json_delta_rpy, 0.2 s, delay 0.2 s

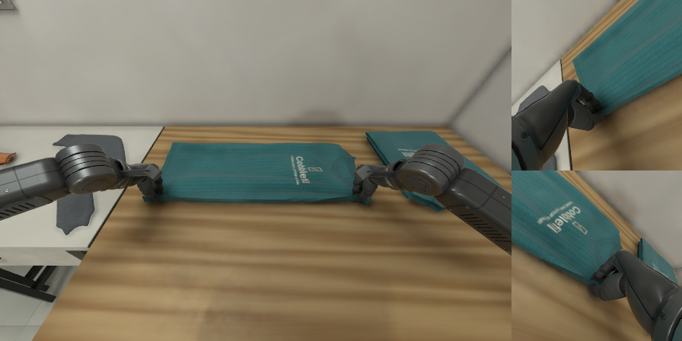R 504 -294 25, -4 0 -100, 100 0 -4, 3, tips 15 37 125, 20 53 126, 4 57 126, -13 56 123, -30 58 111. L 508 284 26, -3 0 -100, -100 1 3, 2, tips 13 -38 124, 20 -53 126, 4 -57 126, -13 -56 123, -30 -58 111. Base. Head 0 35. Camera 167 0 462, 71 0 -71, 0 -100 0

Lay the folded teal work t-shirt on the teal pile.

{"right": {"position": {"x": -1.9, "y": 0.0, "z": 6.9}, "grip": 0.57, "thumb": {"thumb_x": 0.1, "thumb_y": 1.0, "thumb_z": 1.0}, "index": {"index_x": 0.1, "index_y": 1.4, "index_z": -0.4}, "ring": {"ring_x": 0.7, "ring_y": -1.1, "ring_z": -0.2}, "little": {"little_x": 0.2, "little_y": 2.8, "little_z": -1.5}}, "left": {"position": {"x": -1.8, "y": -0.3, "z": 6.8}, "grip": 0.57, "index": {"index_x": -0.1, "index_y": -3.0, "index_z": -0.8}, "middle": {"middle_x": -0.2, "middle_y": -5.2, "middle_z": -0.8}, "ring": {"ring_x": 0.0, "ring_y": 1.2, "ring_z": -0.2}, "little": {"little_x": 0.5, "little_y": -1.3, "little_z": -0.4}}}
